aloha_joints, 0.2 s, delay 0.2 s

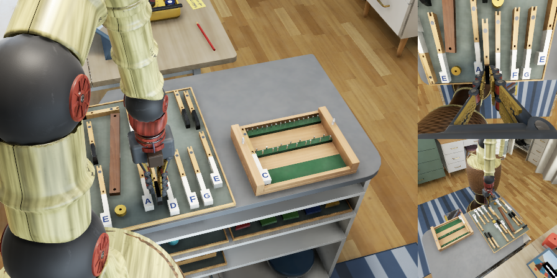R joints 10 15 45 109 0 10 154, 416 -66 801, 0 0 -100, 28 -96 0, 9. Torso joints 252. Base. Camera -278 -196 1754, 66 1 -75, 2 -100 1
[0.172, 0.260, 0.794, 1.910, -0.007, 0.174, 2.688, 0.07, 0.252, 0.000, 0.000, 0.000]

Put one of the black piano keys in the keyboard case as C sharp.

[0.308, 0.228, 0.698, 1.869, 0.004, 0.347, 2.540, 0.00, 0.252, 0.000, 0.000, 0.000]
